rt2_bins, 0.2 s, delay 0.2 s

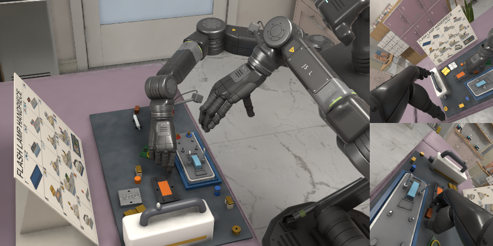R 596 -122 24, -1 -1 -100, 24 97 -1, 19, tips 15 23 124, 15 71 125, 6 43 74, -10 40 66, -21 39 60. L 517 61 303, 0 0 -100, -100 0 0, 96, tips 15 12 123, 21 -106 124, 4 -106 125, -13 -107 122, -28 -104 102. Camera 922 867 950, -28 -75 -60, -94 33 3

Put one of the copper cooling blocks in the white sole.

0 128 128 128 128 128 128 227 128 130 128 128 127 128 128 128 128 128 128 128 128 128 128 128 128 128 128 128 128 0 128 128 128 128 128 128 128 128 128 128 128 128 128 128 128
